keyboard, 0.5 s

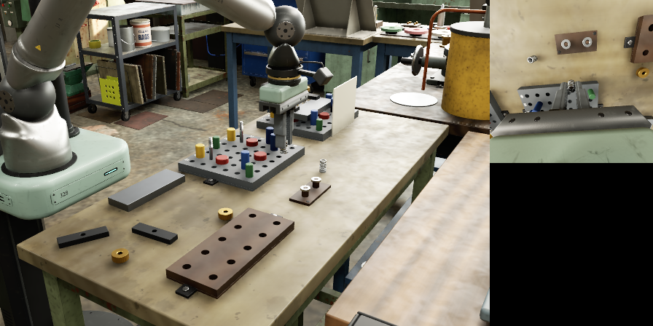R 71 389 992, 1 100 0, -56 0 -83, 14. Base. Camera 483, -1 40 91, 100 2 0

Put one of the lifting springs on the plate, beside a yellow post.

> a92 r23 w48 x14
